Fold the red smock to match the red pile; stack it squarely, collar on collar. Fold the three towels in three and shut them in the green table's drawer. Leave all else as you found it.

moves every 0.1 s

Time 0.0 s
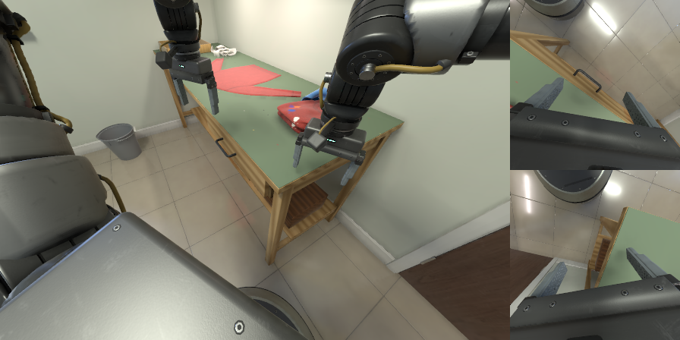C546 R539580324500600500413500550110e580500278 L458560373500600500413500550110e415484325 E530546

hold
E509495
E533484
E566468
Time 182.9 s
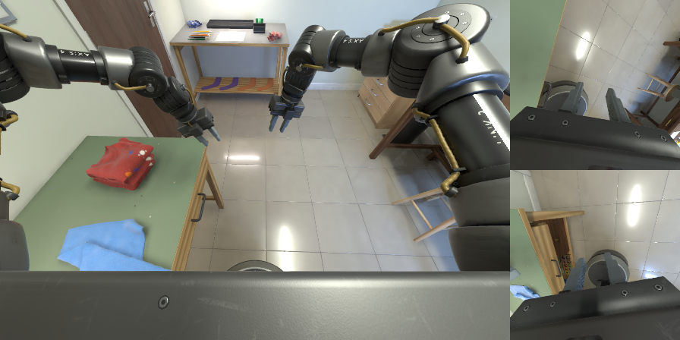C554 R520614380476597499596524515035e571530331 L459616367533594514592465516042e393527321 E500554

B495500515
B491499531
R497499498 L498499498 B486499547
R496497497 L496498496 B481499559
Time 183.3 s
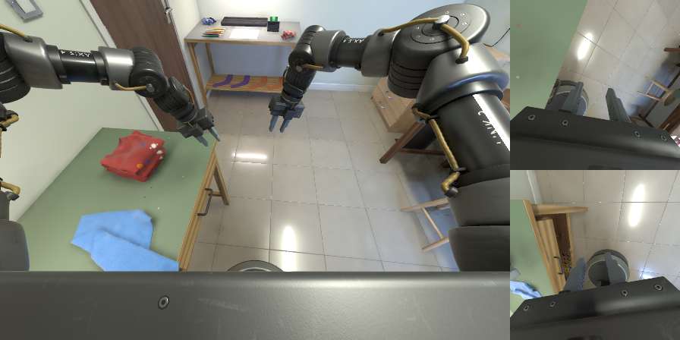C554 R519615380476597498596524515035e570530329 L459617366532594513593466516042e392527319 E500554

R497498498 B478498567
R499499499500499500500 B477498570
R500500500 B477498570
B479498565
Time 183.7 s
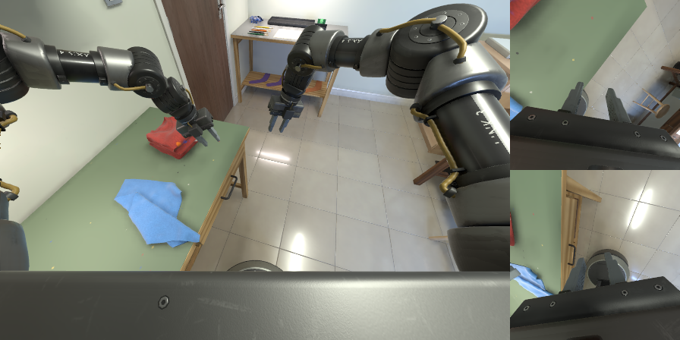C554 R519614380476597498596524515035e570530330 L459617366533594513592466516042e392527319 E500554

B482499555
B485499544
R503501501 L502500501 B490499529
B496499514
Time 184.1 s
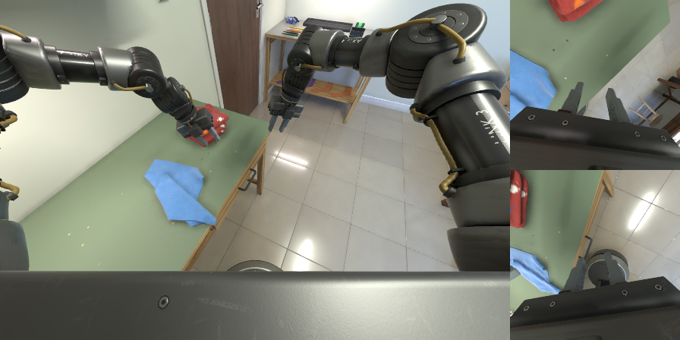C554 R519614380476597498596524516035e570530331 L459617367533593513592465516042e393527320 E500554

R504501501500501500500 L503500502
hold
hold
hold
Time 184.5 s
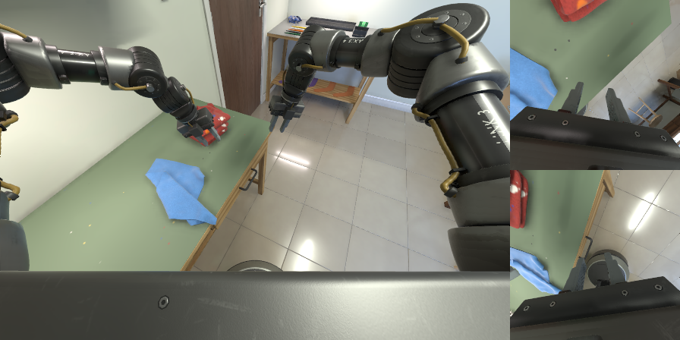C554 R520615380476597498596524515035e570530329 L459617366533594513593466516042e392527319 E500554

hold
hold
hold
R498511492500505504500 B500500500
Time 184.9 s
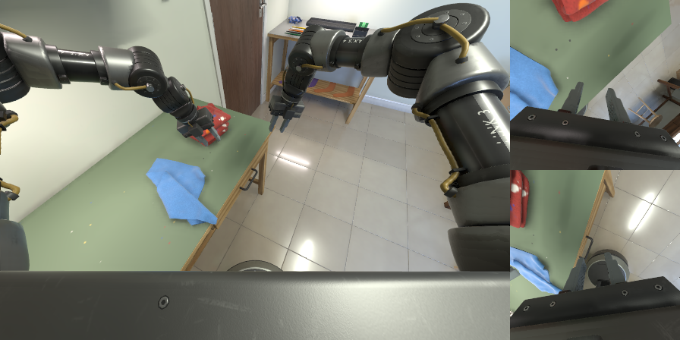C554 R520614380476597498596524515035e571530330 L459617367533594513593466516042e393527320 E500554

R496521484500509508500
R495528479501512510500
R495527479501513511500
R494527478501513511500
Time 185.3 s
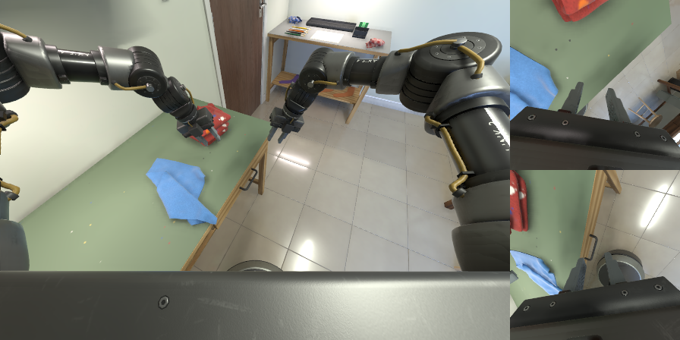C554 R518624373465594503594535502035e584539329 L459617367533594513593466516042e392527320 E500554

R493527478501513511500
R493527479501512511500
R494528479500512511500
R495528479500512511500
